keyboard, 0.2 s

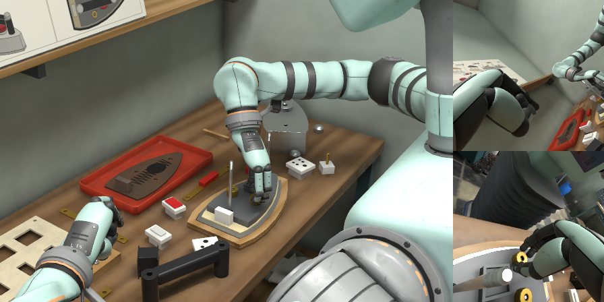R 68 597 919, -1 100 0, 27 0 -96, 18, tips 13 24 105, 20 55 105, 4 55 105. L -134 484 665, 18 53 83, -11 85 -51, 0, tips 18 -37 67, 15 -39 104, 5 -37 62. Base. Camera 650, 1 49 87, 100 -3 0

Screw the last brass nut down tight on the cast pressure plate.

R> r1 s1 q24 z3 thumb 0 -2 0 index 0 1 0
